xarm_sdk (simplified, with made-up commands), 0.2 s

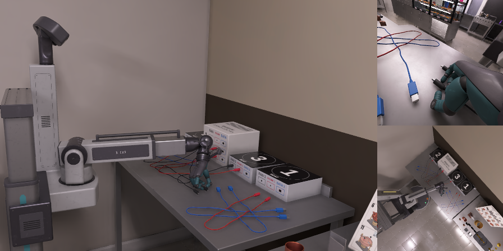R 585 -261 -3, 21 -34 -92, -91 -42 -5, 8, tips 17 28 104, 18 66 104, 6 36 87, -8 31 78, -18 32 70. Base. Camera -127 -1646 683, 40 89 -24, 92 -40 3
arm.set_servo_cartesian([585.5, -261.4, -3.0, -176.7, -23.2, -66.4])
arm.set_gripper_position(77)
arm.move_thumb(17.0, 27.6, 104.2)
arm.move_index(18.2, 66.2, 104.2)
arm.move_middle(6.2, 35.9, 86.6)
arm.move_ring(-8.3, 31.5, 78.3)
arm.move_little(-18.2, 32.3, 70.3)
base.move(0.0, 0.0, 0.0)

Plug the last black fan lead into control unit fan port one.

arm.set_servo_cartesian([586.0, -260.9, -5.5, -176.6, -23.2, -66.5])
arm.set_gripper_position(31)
arm.move_thumb(17.0, 32.6, 104.2)
arm.move_index(18.2, 62.2, 105.1)
arm.move_middle(6.1, 35.7, 86.0)
arm.move_ring(-8.3, 31.1, 77.5)
arm.move_little(-17.8, 31.9, 70.0)
